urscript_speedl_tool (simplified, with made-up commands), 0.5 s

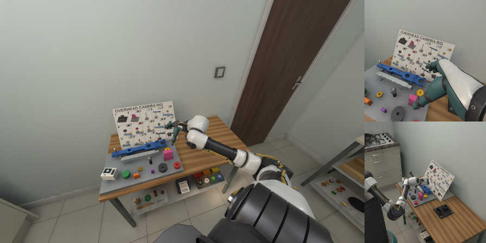R -64 478 496, -50 87 -2, -35 -18 92, 96, tips 15 -12 123, 21 106 124, 4 106 125, -13 107 122, -28 104 102. Base. Head -41 36. Camera 710, 1 61 79, 100 -2 0

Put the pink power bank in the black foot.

speedl(in_tool([0.011, -0.051, 0.051, 0.21, 0.20, 0.22]), a=5)
rq_move(0)
set_thumb([0.000, 0.000, 0.000])
set_index([0.000, 0.000, 0.000])
set_middle([0.000, 0.000, 0.000])
set_ring([0.000, 0.000, 0.000])
set_little([0.000, 0.000, 0.000])
set_base([0.000, 0.000, 0.000])
set_head([0.00, 0.00])
